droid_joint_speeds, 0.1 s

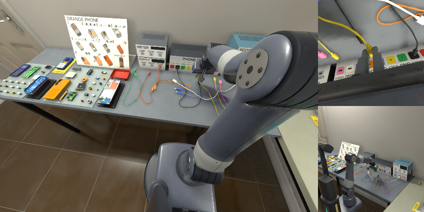R joints 2 20 91 1 44 -4, 551 -12 900, 42 0 -91, -2 100 -1, 10. Torso joints 343. Base. Camera 9 163 1355, 53 7 -84, 13 -99 0

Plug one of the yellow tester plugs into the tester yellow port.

[-0.58, 0.07, -0.10, -0.42, 0.05, 0.85, 1.00, 0.000, 0.000, 0.000, 0.00]
